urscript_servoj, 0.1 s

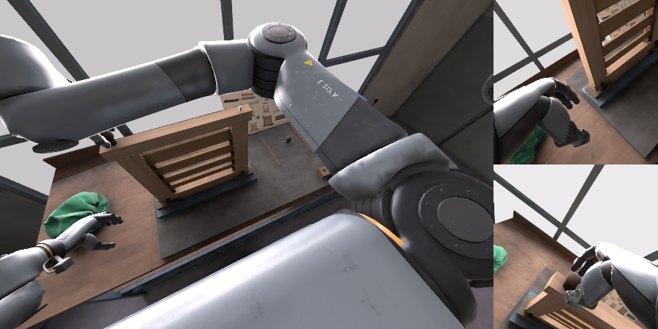R joints 99 22 -75 97 61 -88 96, 536 177 443, 2 4 -100, 100 1 2, 40, tips 17 18 124, 26 75 125, 6 75 124, -13 40 66. L joints -26 99 -23 125 20 -5 72, 408 319 171, -2 -26 -97, -97 24 -5, 56, tips 17 -10 124, 27 -82 125, 6 -83 125, -16 -83 121. Torso joints 797. Base. Head -24 55. Camera 116 -29 741, 52 -23 -82, -41 -91 0
servoj([1.7215, 0.3791, -1.3142, 1.6859, 1.0643, -1.5415, 1.6793]) # right
rq_move(148) # right
set_thumb([0.017, 0.018, 0.124]) # right
set_index([0.026, 0.075, 0.125]) # right
set_middle([0.006, 0.075, 0.124]) # right
set_ring([-0.013, 0.040, 0.066]) # right
servoj([-0.4610, 1.7219, -0.4094, 2.1805, 0.3523, -0.0847, 1.2506]) # left
rq_move(107) # left
set_thumb([0.017, -0.010, 0.124]) # left
set_index([0.027, -0.082, 0.125]) # left
set_middle([0.006, -0.083, 0.125]) # left
set_ring([-0.016, -0.083, 0.121]) # left
set_torso([0.797])
set_base([0.000, 0.000, 0.0000])
set_head([-0.4177, 0.9598])

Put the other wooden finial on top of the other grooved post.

servoj([1.7288, 0.3791, -1.3050, 1.6812, 1.0724, -1.5479, 1.6724]) # right
rq_move(149) # right
set_thumb([0.017, 0.019, 0.124]) # right
set_ring([-0.013, 0.040, 0.067]) # right
servoj([-0.4627, 1.7218, -0.4078, 2.1805, 0.3517, -0.0845, 1.2508]) # left
set_thumb([0.017, -0.011, 0.124]) # left
set_ring([-0.016, -0.082, 0.121]) # left
set_base([0.000, 0.000, -0.0002])
